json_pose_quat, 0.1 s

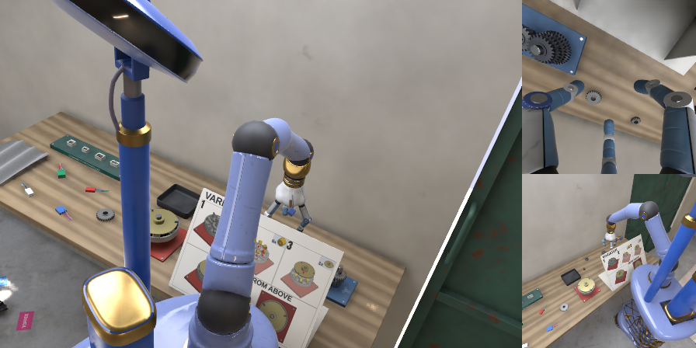R 452 260 152, -1 -1 -100, -36 93 0, 81, tips 0 -48 146, 43 24 146, -42 24 147. Base. Camera -357 -527 1130, 53 61 -59, 80 -58 12
{"arm": {"position": [0.452, 0.260, 0.152], "rotation": [0.004, 0.182, -0.983, 0.003], "gripper": 0.081, "thumb": [0.000, -0.048, 0.146], "index": [0.043, 0.024, 0.146], "middle": [-0.042, 0.024, 0.147]}, "base": [0.000, 0.000, 0.000]}

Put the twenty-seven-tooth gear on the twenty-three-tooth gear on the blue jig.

{"arm": {"position": [0.430, 0.310, 0.151], "rotation": [0.005, 0.189, -0.982, 0.004], "gripper": 0.082, "thumb": [0.000, -0.049, 0.146]}}
